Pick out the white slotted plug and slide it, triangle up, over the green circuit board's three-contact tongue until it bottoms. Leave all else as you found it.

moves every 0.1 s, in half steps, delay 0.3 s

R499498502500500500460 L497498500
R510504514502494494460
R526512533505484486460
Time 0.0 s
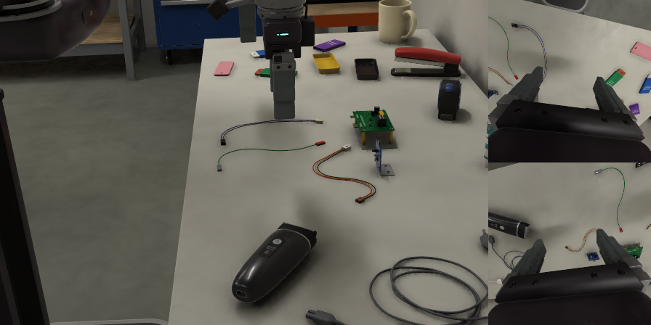C526 R510593491501600500499500600094e465483498 L498593581500600500498500600094e461477589

R539518549507478480473
R546522557509474477500
R549526559508472474500
R549528559510472472500
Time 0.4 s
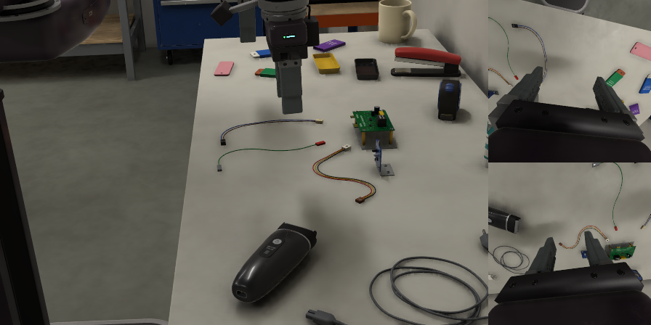C526 R514595495507600503491498600040e465484500 L497593580500600500498500600094e461477589

R547530558510472472500
R547532555510472472500
R545536554511472474500
R542540554511472474500
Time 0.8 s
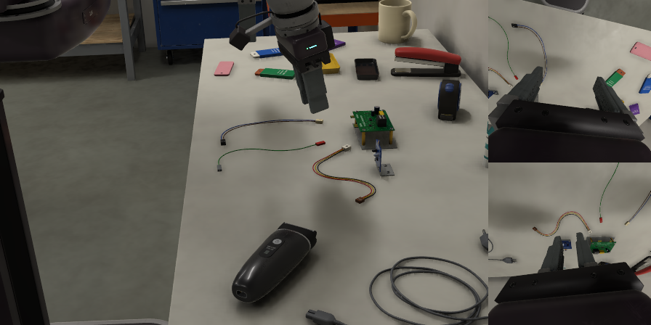C526 R525601508523596512470495595027e468490503 L498593581500600500498500600094e461477589

R539542549510472475500
R533542543509474477500
R525538534508480479500
R519532525507484480500
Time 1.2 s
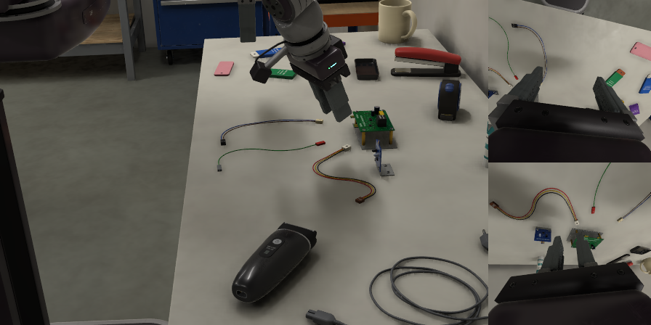C526 R535610520536590525450496587027e469504506 L497593581500600500498500600094e461477589

R511520515505488486500
R504508505
R499500502
hold
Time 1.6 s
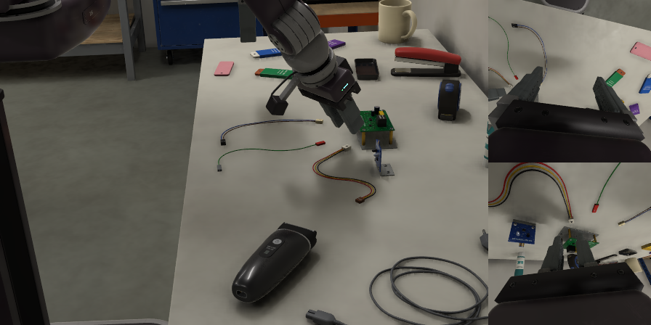C526 R541618526544583535438500578027e467520507 L498593581500600500498500600094e461477589

hold
hold
R497498500
hold
R497496500
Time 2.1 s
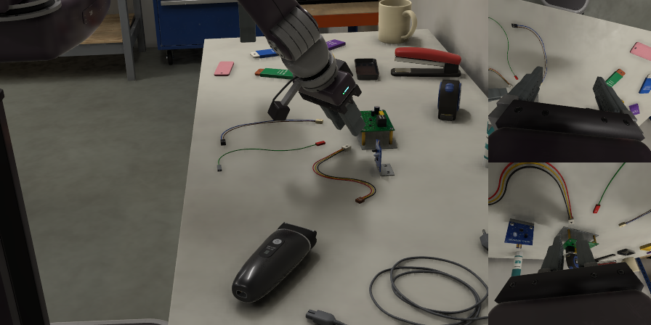C526 R541619527545582536437500577027e467522506 L498593581500600500498500600094e461477589

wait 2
R496502502500500500495
R492512504
R490524508
R494532508
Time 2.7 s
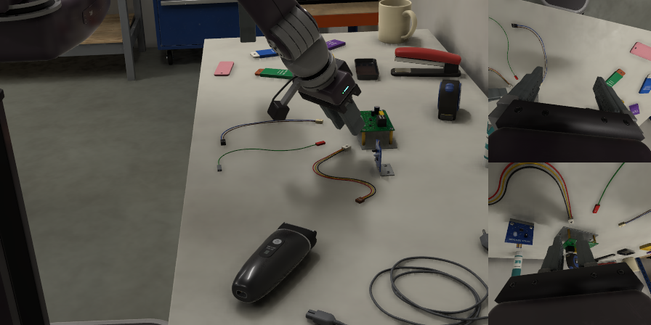C526 R541619527545582536437500577023e466522506 L498593581500600500498500600094e461477589

R501532508
R503526507
R502516504
R499508502
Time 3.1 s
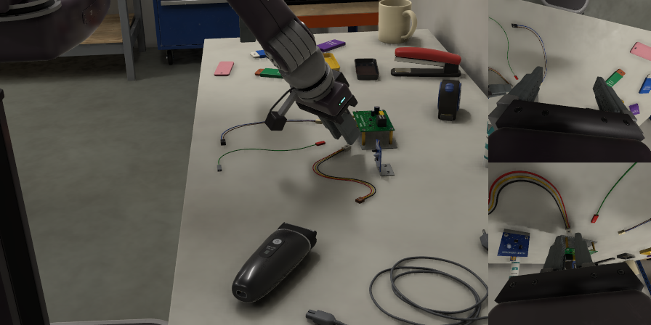C526 R540625528544582536437500577022e466526507 L497593581500600500498500600094e461477589

hold
hold
R499496502500500500479
hold
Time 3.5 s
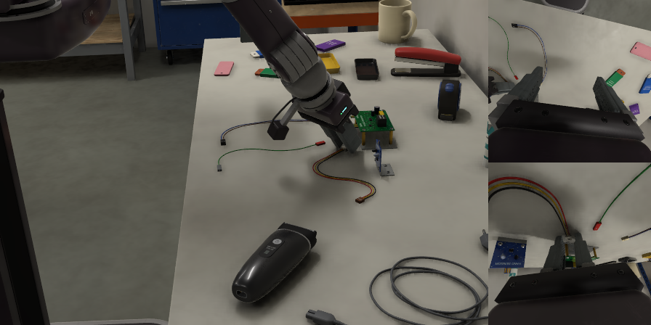C526 R541628529544582536437500577022e467530508 L498593581500600500498500600094e461477589

R498498499
hold
hold
hold
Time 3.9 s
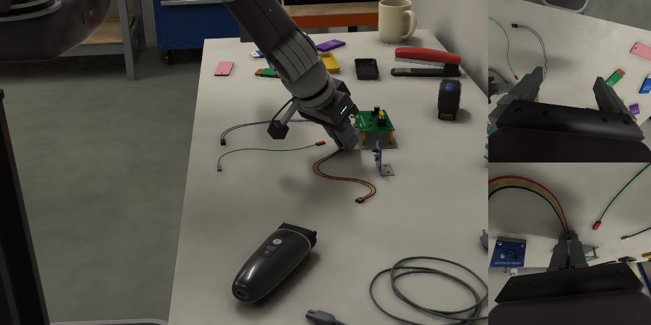C526 R541628529544582536437500577009e468530508 L498593581500600500498500600094e461477589

R493490503500506500500
R489480505500514500500
R487472515500524500500
R487470525498532499500e481466531 Le500500503
R489476534498536499500
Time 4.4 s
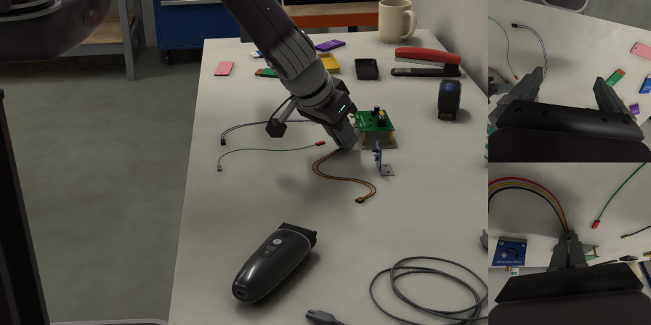C526 R540627529546582535439500580009e467530508 L498593581500600500498500600094e461477589

R494484537500538500500
R497490539500536500500
R501492540500536500500
R505496538500534500500
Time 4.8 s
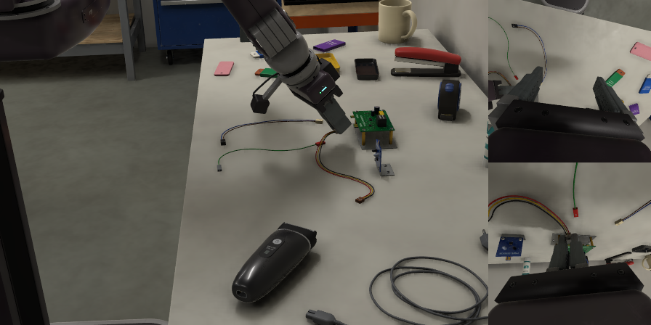C526 R538622535553582522461500592009e462523514 L497593581500600500498500600094e461477589

R506500533498530499500
R507502525498524499500
R508502516500520500500
R509500509
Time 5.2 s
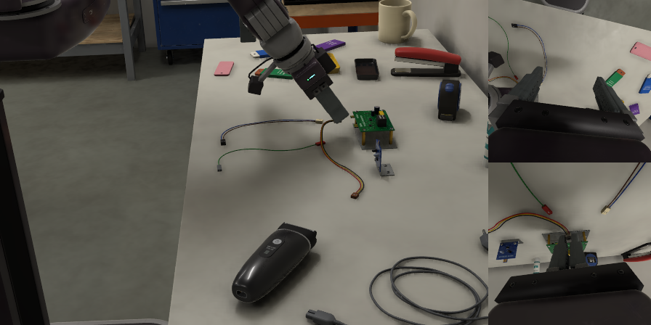C526 R539621543557582508487500599009e461523523 L498593581500600500498500600094e461477589

R508498503
R503498500501500498500
hold
hold
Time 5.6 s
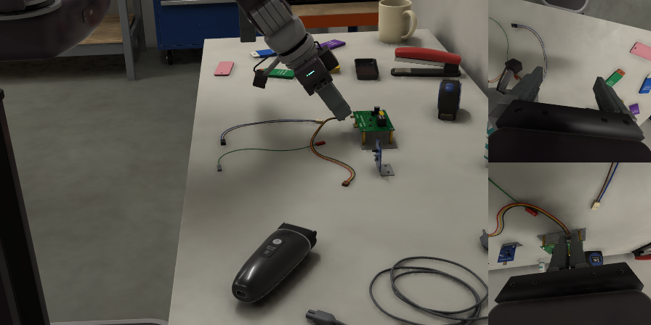C526 R541622547557582501498500600009e464524528 L498593581500600500498500600094e461477589

hold
R502498501
R503498502
R503500502
R504498501
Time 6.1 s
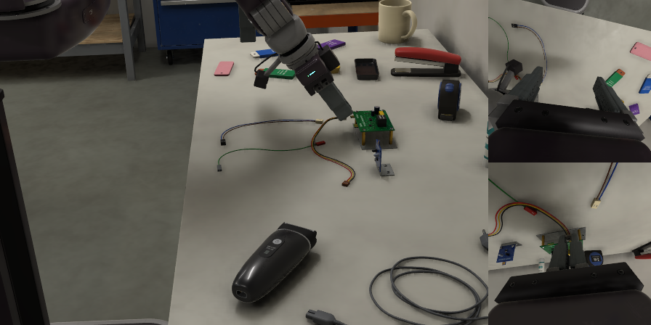C526 R541622547558582501499500600009e464524528 L497593581500600500498500600094e461477589

R507498500
R510498500
R510498500
R516498502
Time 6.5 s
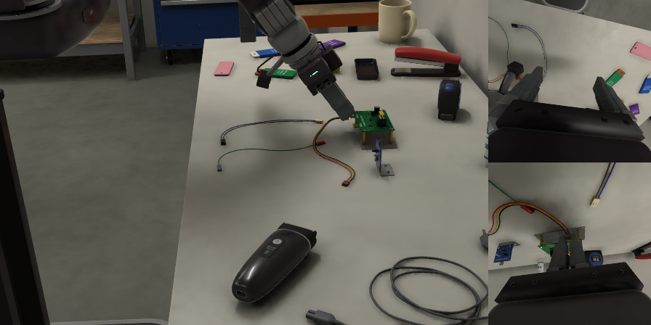C526 R543622547557582501498500600009e465524529 L498593581500600500498500600094e461477589

R519498501
R522498501
R519498501
R514498500
